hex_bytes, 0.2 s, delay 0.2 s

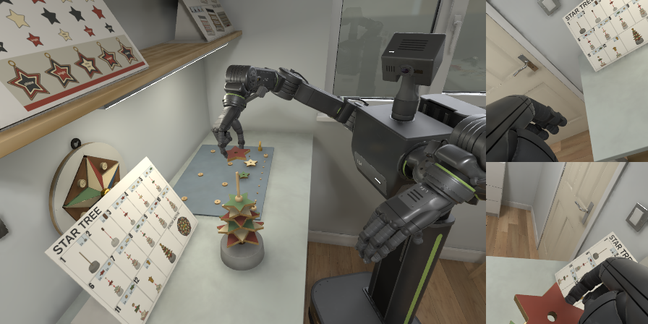R -42 352 683, 21 95 -23, -75 1 -66, 24, tips 13 14 104, 13 64 105, 5 38 53, -8 36 47, -18 35 43. L 223 359 344, 0 100 0, 99 0 15, 81, tips 13 10 103, 18 -89 104, 3 -90 105, -11 -90 102, -24 -88 86. Base. Camera 704, -2 49 87, 100 5 0

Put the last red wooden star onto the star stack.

7D680F89B800800800E1B8008008008008008008008008008008008008008008008048017FE800800800000800800800800800800800800800800800800800800800800800800
